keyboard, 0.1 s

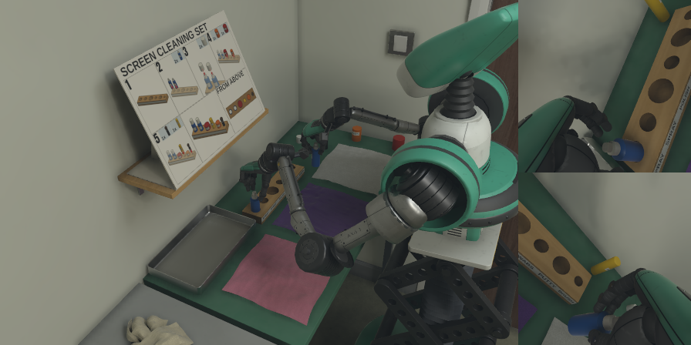R 142 918 1427, 13 97 22, -87 1 50, 21, tips 16 28 124, 24 62 125, 6 66 125, -10 43 56, -22 42 51. L -62 928 1218, -20 97 -11, 51 1 -86, 47, tips 15 -16 124, 24 -77 125, 7 -78 125, -10 -40 66, -22 -39 60. Base. Camera 1029, -3 57 82, 100 5 0

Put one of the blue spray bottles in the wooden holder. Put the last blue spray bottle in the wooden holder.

R> x15 L> d3 r7 s5
